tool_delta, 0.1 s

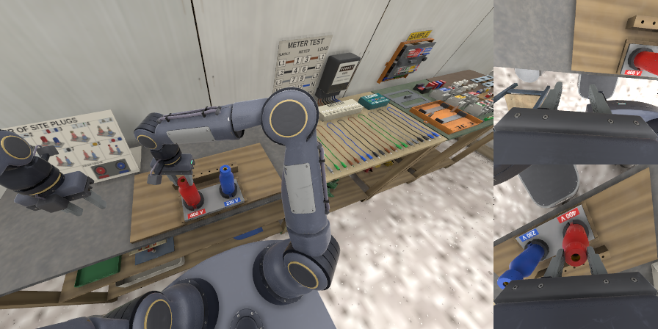R -220 485 308, 0 100 0, -100 0 0, 40. L -432 429 188, 0 100 0, 94 -1 35, 48. Base. Camera 678, 0 78 62, 100 0 0

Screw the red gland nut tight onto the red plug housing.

R499500502500500554490 L500500500 B500500500
